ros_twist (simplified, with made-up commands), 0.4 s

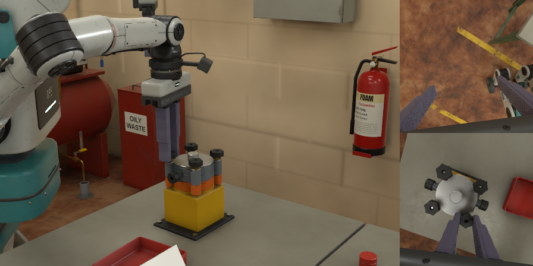R 426 -136 165, 0 0 -100, -45 -89 0, 26. L 351 445 296, 0 0 -100, 0 -100 0, 128. Camera 484 -1299 572, 1 95 -30, 100 -1 -2

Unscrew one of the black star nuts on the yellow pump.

right_twist: {linear: {x: 0.000, y: 0.000, z: 0.000}, angular: {x: 0.00, y: 0.00, z: 2.20}}
right_gripper: {position: 0.000}
left_twist: {linear: {x: 0.000, y: 0.000, z: 0.000}, angular: {x: 0.00, y: 0.00, z: 0.00}}
left_gripper: {position: 0.128}
